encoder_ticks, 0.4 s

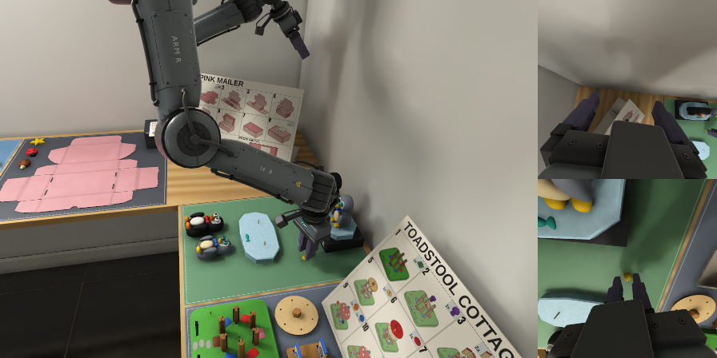R joints -2 25 -17 72 -46 -54 37, 336 -306 816, -1 2 -100, 37 -93 -3, 20. L joints -17 0 0 139 4 -87 -4, 410 252 1180, 56 0 -83, 0 -100 0, 94. Torso joints 682. Base. Camera 107 -920 1514, 15 79 -59, 99 -15 5
2031,2336,1860,2867,1523,1437,2467,20,1849,2044,2049,3626,2092,1057,2001,94,682,0,0,2048

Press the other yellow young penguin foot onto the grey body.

2023,2208,2114,2832,1420,1325,2761,25,1849,2044,2049,3626,2092,1057,2001,94,682,0,0,2048
